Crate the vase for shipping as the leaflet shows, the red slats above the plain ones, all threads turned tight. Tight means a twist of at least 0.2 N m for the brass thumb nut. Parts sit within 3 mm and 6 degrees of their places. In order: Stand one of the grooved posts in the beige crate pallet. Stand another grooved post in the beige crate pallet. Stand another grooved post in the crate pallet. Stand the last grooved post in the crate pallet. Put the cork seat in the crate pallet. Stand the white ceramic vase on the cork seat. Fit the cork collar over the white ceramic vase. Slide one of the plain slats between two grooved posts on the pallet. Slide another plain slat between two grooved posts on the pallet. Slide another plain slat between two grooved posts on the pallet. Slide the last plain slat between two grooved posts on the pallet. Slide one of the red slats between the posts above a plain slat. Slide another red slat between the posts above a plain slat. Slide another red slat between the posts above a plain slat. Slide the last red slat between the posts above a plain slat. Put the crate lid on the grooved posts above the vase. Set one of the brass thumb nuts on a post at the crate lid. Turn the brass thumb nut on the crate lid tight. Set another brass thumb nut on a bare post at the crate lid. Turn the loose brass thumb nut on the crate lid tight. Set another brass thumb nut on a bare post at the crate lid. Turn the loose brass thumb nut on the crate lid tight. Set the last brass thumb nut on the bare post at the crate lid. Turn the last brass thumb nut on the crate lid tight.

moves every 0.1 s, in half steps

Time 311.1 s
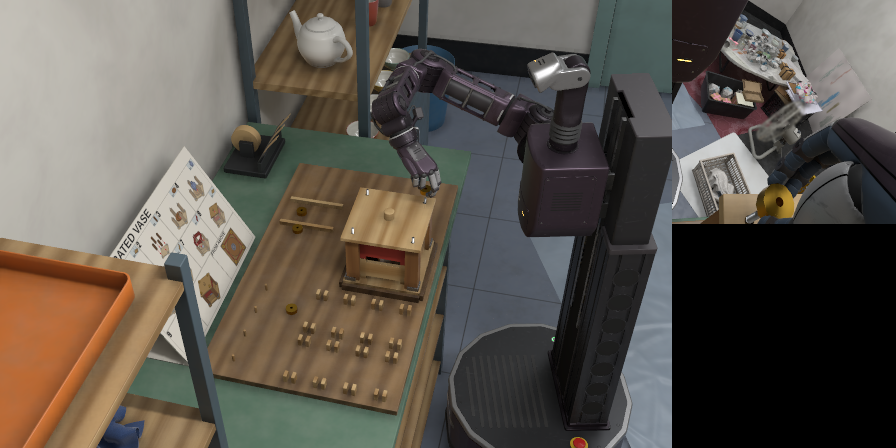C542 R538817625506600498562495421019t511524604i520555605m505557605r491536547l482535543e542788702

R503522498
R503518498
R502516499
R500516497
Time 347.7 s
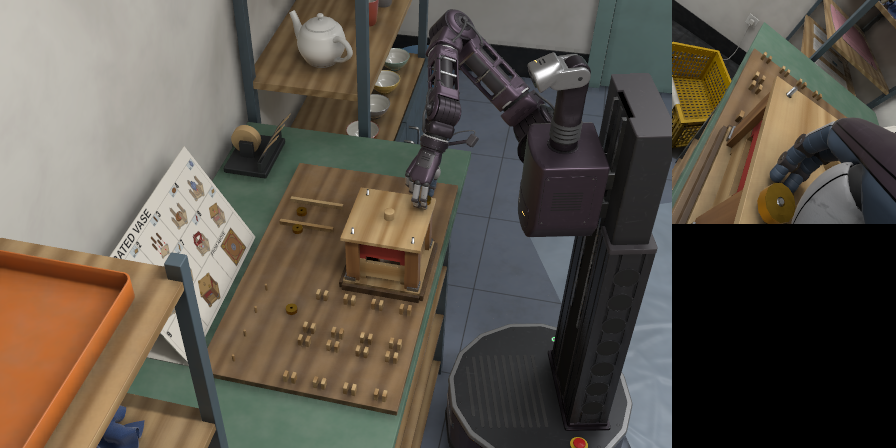C542 R538823624500600501455501411032t513517604i520561605m505562605r492534555l482533550e559766709

R499500498499394498500
R499500498499390498500
R499500498499388498500
R500500497500388500500t500501501i500499501m500497500e444566451
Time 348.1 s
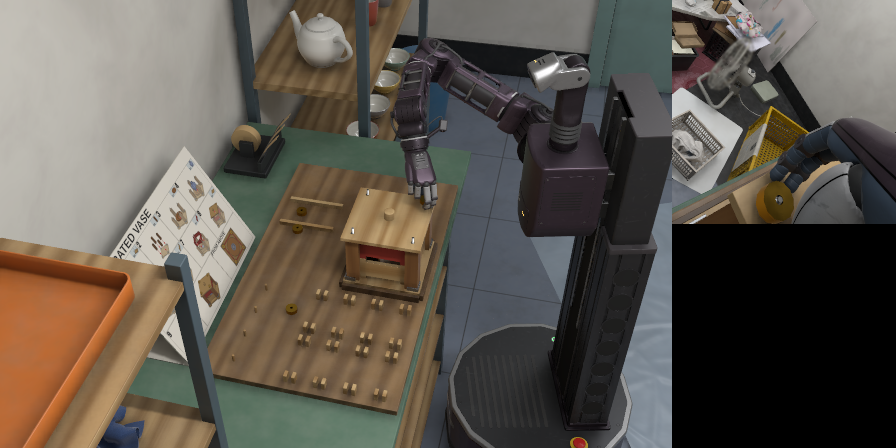C542 R538823625500600500530500405032t513517604i520561605m505562605r492534555l482533550e547785710

R502500496500412500500t500510501i500490501m500494500
R502500496499446498500
R503500498502474499500t500506500m500494500
Ri499495499
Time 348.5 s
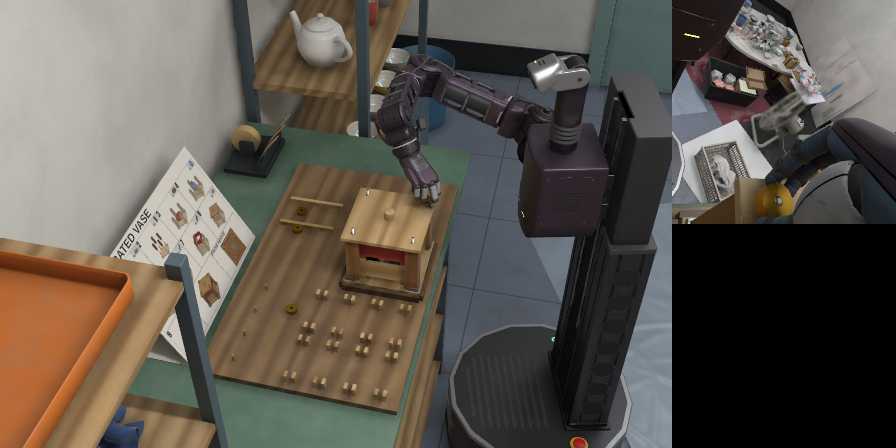C542 R538823624500600500561500421021t512523605i521556607m505556606r492534555l482533550e541791703

Rt501508498i498492498m500497499
R502500499500500500500t501513496i498490497m500496498r500500498l500500498
Rt502517495i498489497m500495497
R502500499500512500500t502521493i498487496m500493497r500500497
R503500500501550502500t503529488i497482493m499488495l501500498e524476534
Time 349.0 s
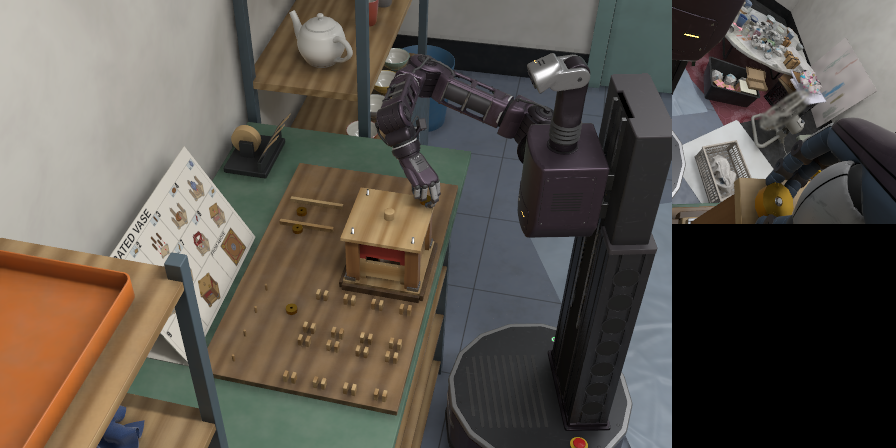C542 R538823624500600500559500419019t512524605i520555606m505555605r492534553l482533548e541791703

R503500500501586502500r500500498
R503500500500604500500t506529488i497482494m499488495r500500498l501500498e554438550
R502500499500608500500i497482494r500500498l500500498
R500500497500604500500
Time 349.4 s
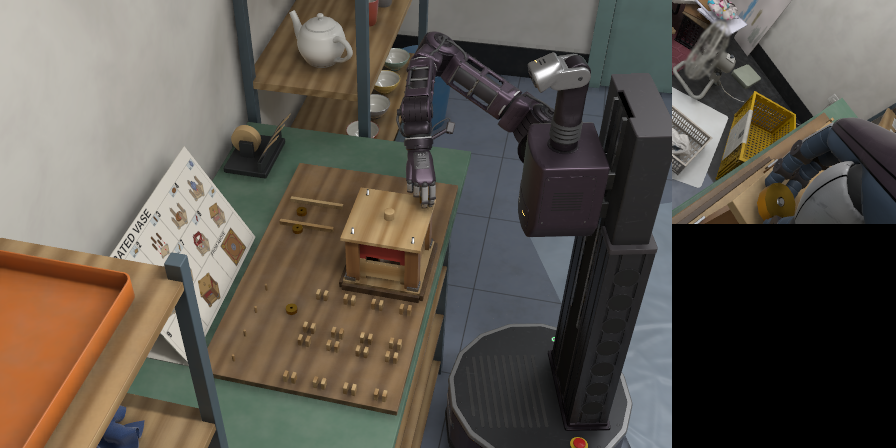C542 R538823625500600501496501400017t508525604i521554606m504555605r492534551l483533546e551779712

R500500497498602501500t510528488m500487495r500500498l500500498
R500500497498604501500e557400463
R500500497500604500500
R500500497500604500500t511529487m500487494r499501499l500501499
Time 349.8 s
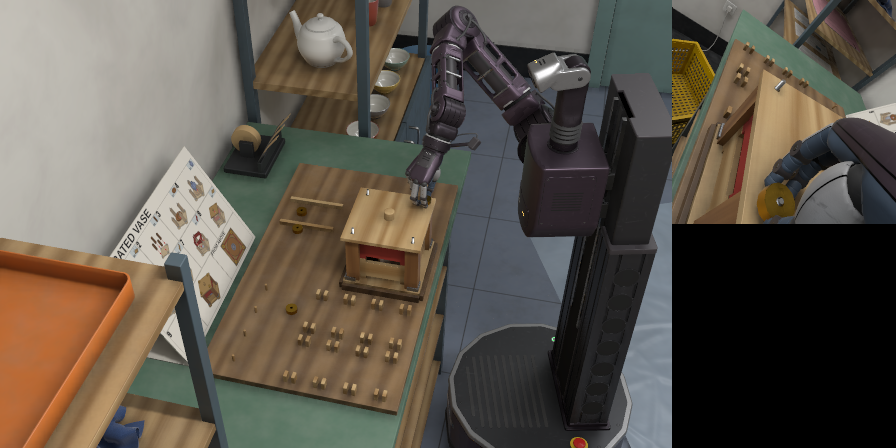C542 R538823624501600500431500428017t507525604i521554606m505555605r492533549l483533544e562760706

R500500497501608502500e535422404
R499498498501610502500t513529487
R500498497501602502500t515528488i496483493m499486494r500501499l500501500
R502498499500568500500t517528488
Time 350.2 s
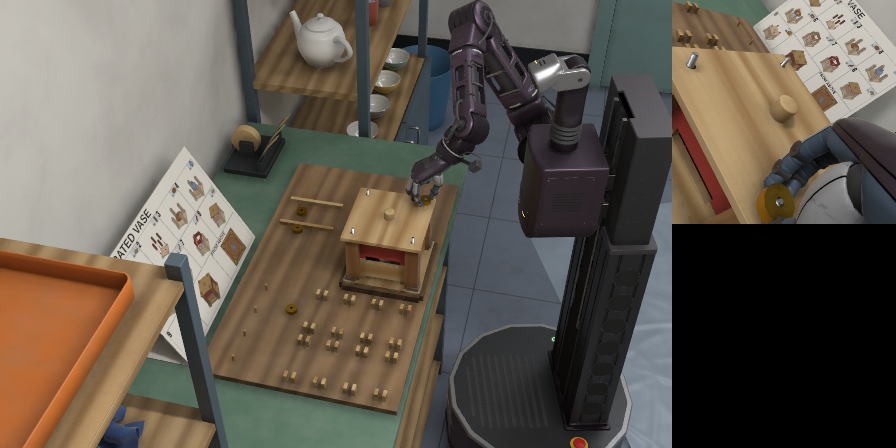C542 R538823624500600500400500494016t504526604i521553606m505556605r491535548l482534543e568747686

hold
Rt519529487r500501499l500501499
R502498499
hold
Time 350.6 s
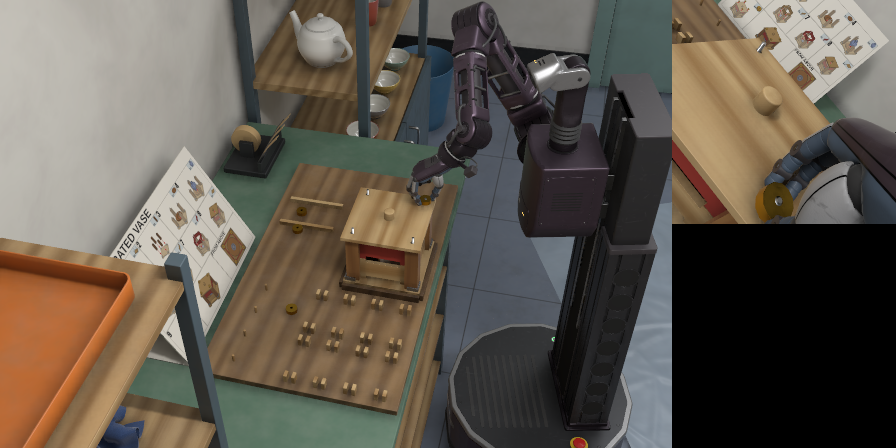C542 R538823624500600500400500505016t507525604i521554606m504555605r492536547l482535542e568746682

hold
R501498494500532500500t517529486i496481492m501488494
R501498494500558500500
R500498493500548500500t518529486m500491496
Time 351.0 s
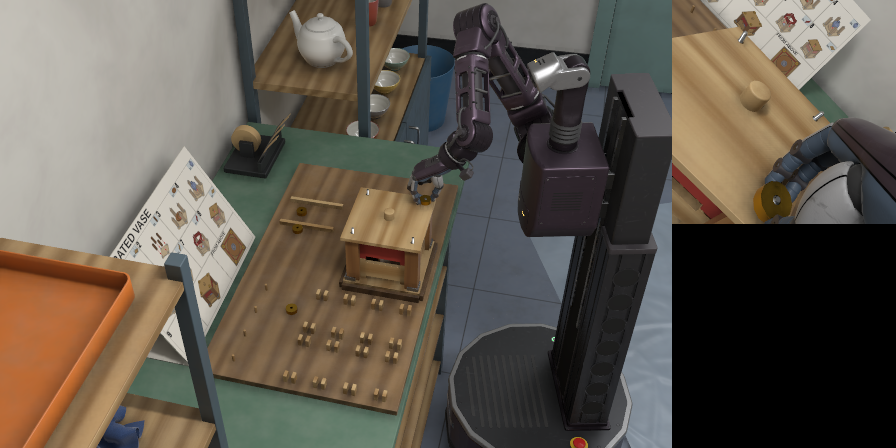C542 R538823625500600500403500524015t506526604i521555606m505553604r492536547l482535542e569745677

hold
R500502493i497479492
Ri497478492m500495498
Ri497480493
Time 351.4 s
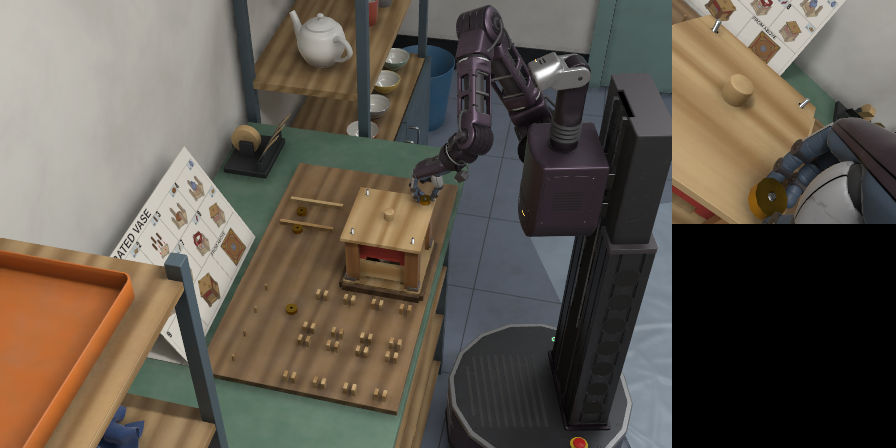C542 R538823625500600500406500533012t509527604i521555606m504549603r492536547l482535542e570745675

R499502488502504499500t509515495i497489497m500498499
R499502488502510499500t499500500i499500500m500501500
R498502490499506498500t499497500i499502500m500503500
R499502491499494498500t501496500i499504500m500504500
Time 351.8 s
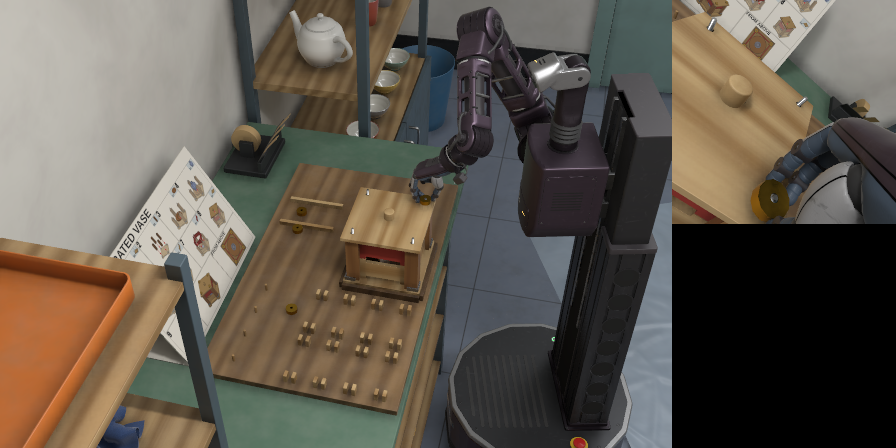C542 R538823625500600501407500537017t506525604i521557606m504552604r492536547l482535542e570745673

R500502493499462498500t504491500i499508499m500509500r500500501l500499501
R500500497499420498500t506492500i500506499m501510501r500498505l500498504
R500500500500392500500t504494500i500503499m501509501r500499504l500499503
R501500502500382500500t502499501i500499500m501503501l500500504e471554623
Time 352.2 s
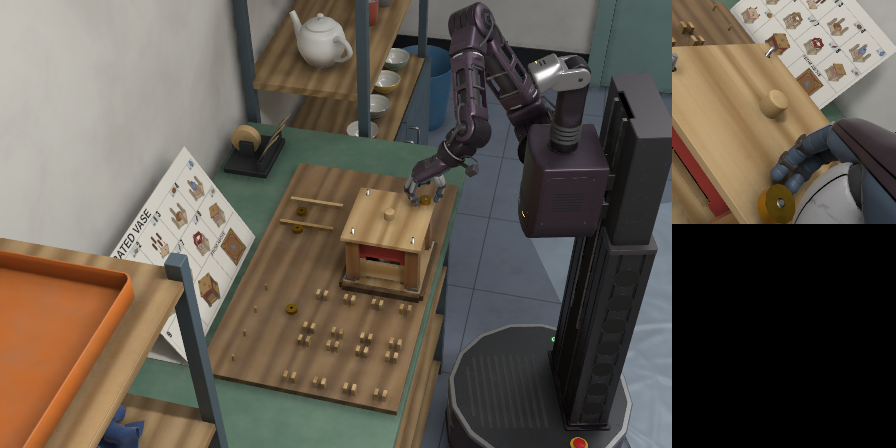C542 R538823624500600500401500489035t512516604i520563605m505563605r492534550l481534545e566749688

R503500500500382500500i500499500m501499501r500500502l501499503
R502500499500388500500l501499503
R499500498498402501500t501509500i500492500m500493500r500499504l501499503
R499500498497434500500t501506500i500489500m500489500e481552545
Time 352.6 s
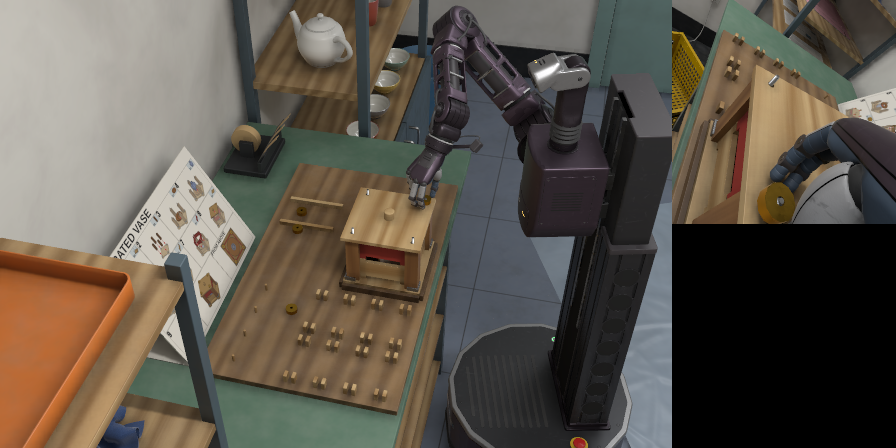C542 R538823624500600501438500422030t512518605i520560606m506561605r492534553l482533549e560764708

R499500498499464498500t500505500i500494500m500495500l500500501
Rt500500499m500497500
R502500499500496500500t501509497i499495498m500497498
Rt502520494i498490497m499492497r500500498l500500498
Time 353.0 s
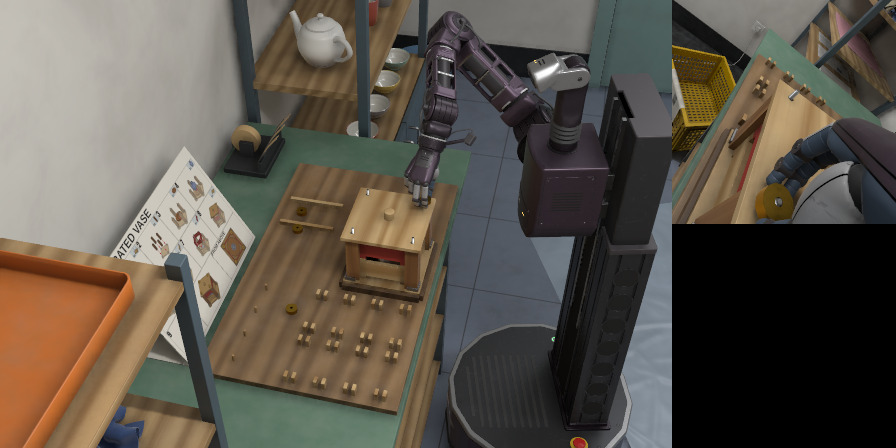C542 R538823624500600500451500413021t513522604i520555606m506556606r492533555l482533550e558767710

Rt502520493i498489496m499491496l501500498
R503498498500502500500t502519494r500500497l501500498
R503498498500526500500i498488496l501500498
R502498496500558500500r500500498
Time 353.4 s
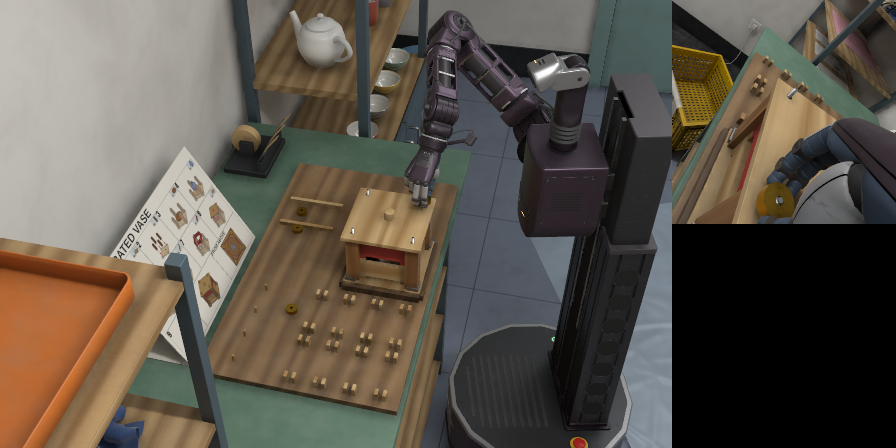C542 R538823624500600500446500416019t511524604i520555605m505555605r492533552l483533548e559766710

R502498496500580500500r500500498l500500498
R500498497500586500500t506522492i498488496m500489495r500500498l500500498e529432430
R497500500501566502500t507523492m500487495r500500498
R498498501501532502500t507521492i499491497r500500498l500500498
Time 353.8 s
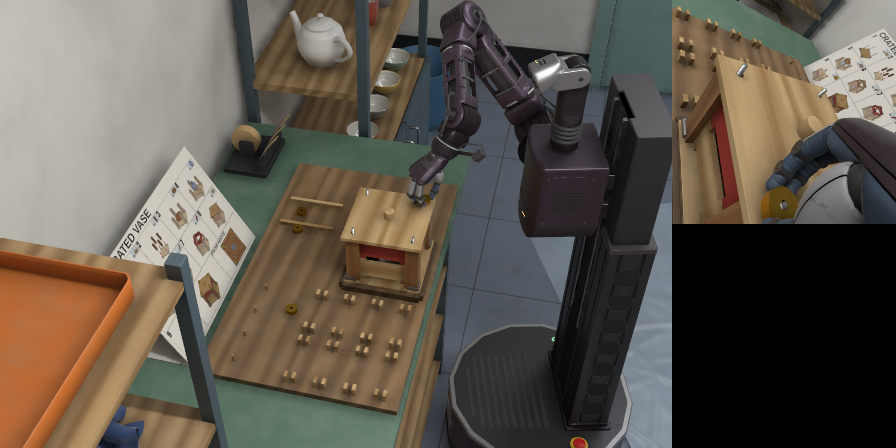C542 R539823624500600500411500455017t509524604i520551604m506557605r492533550l482533545e564754698

Rt509524491i499491497m499485494r500501498l500501498
Rt510526490i498491497m498484493
hold
R498500501500510500500r499501499l500501499
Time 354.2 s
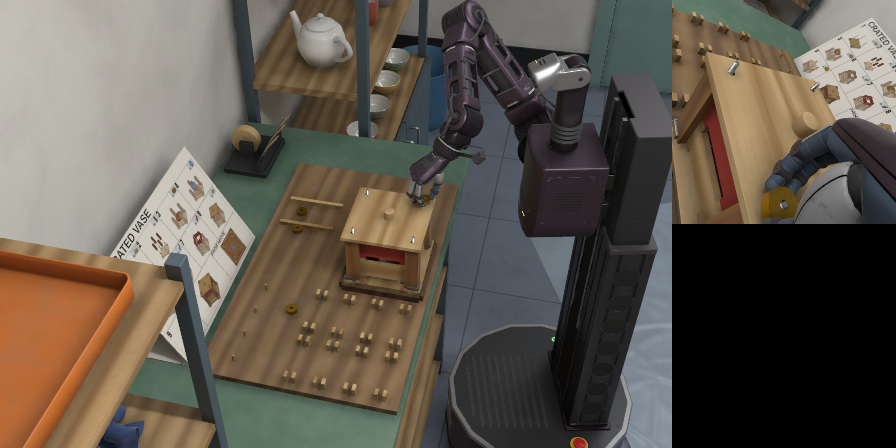C542 R539823624500600500409500458017t508524604i520551605m505557605r492534548l482534543e564753697

R498500501500538500500t511526490
R498500501500556500500
R498498501500540500500
Rt511526489r500501500
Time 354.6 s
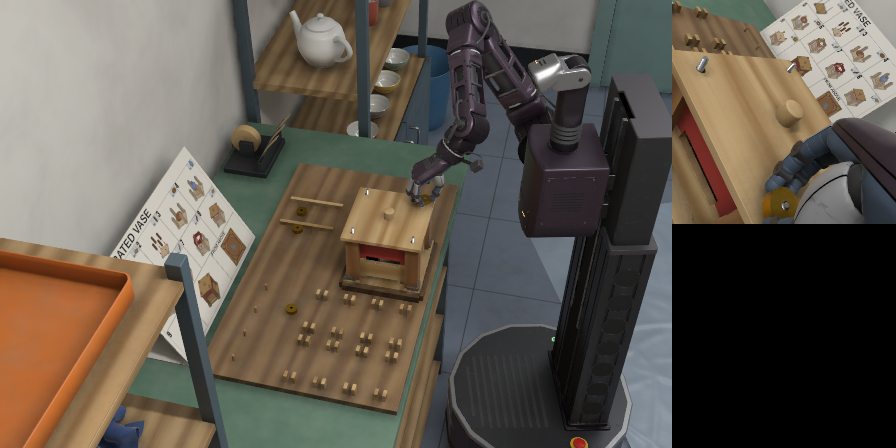C542 R538823623499600500401499483017t509524604i520550605m505557605r491535547l482535543e566749689

hold
hold
R500500503502534499500
R500500503502560499500t512527489m500483492e520476437
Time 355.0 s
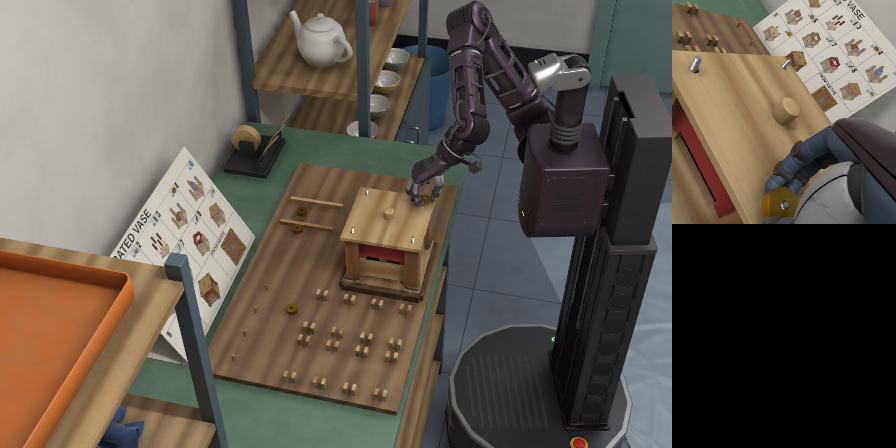C542 R538823624500600500400500491017t509524604i520551605m504557605r491536547l482535543e566748686

R501500502500548500500
R502500503500522500500i498489496m500481491
Rt497520491i498490496m499483494
R506498505t493511495
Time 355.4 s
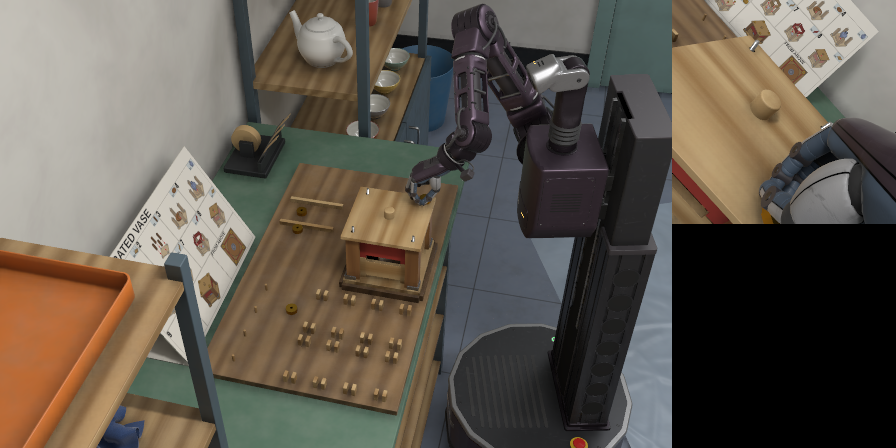C542 R537823624499600500401499513000t523542598i520547604m505553604r491536547l482535543e568746680

Ri498490496m499486494
Rm500486494
Rt496509496
Rt495501499i499495498m500492496r500500501l500500501
Rt492486504i500506501m500502499r500499503l500499503
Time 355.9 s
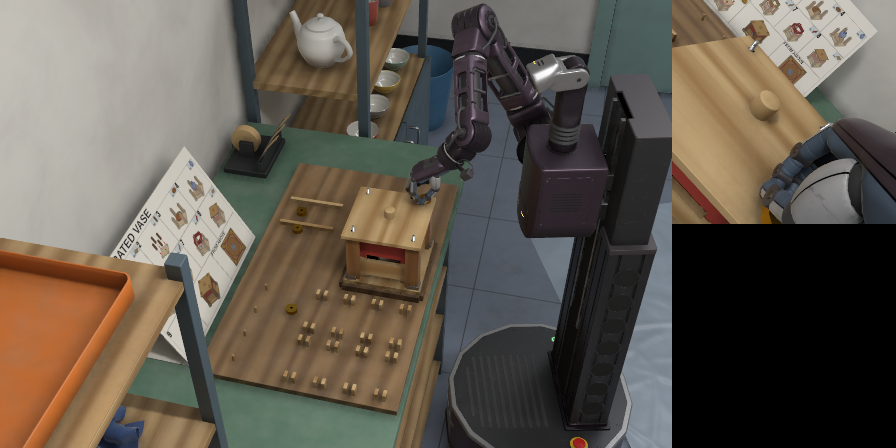C542 R537823624499600500401499513000t523542599i519548604m504553605r491535548l482535543e569746680

Rt491475506i501514501m501509500r500500505l501498506
Rt490472506i501514501m501510500r500499504l500499504
Rt488469506l500500502
Rt486467504r500500502l500500501
